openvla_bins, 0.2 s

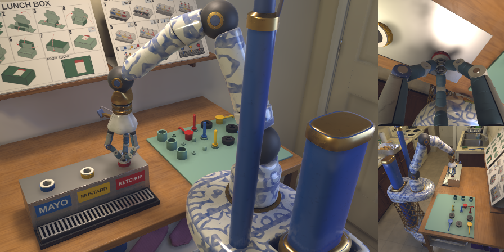R -206 86 1180, -5 88 48, 89 -18 43, 17, tips 0 -17 146, 15 8 146, -14 8 146. Base. Camera 790, 2 -88 -47

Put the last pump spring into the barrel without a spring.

127 131 130 127 128 128 5 128 128 128 128 128 128 128 128 128 128 128 128
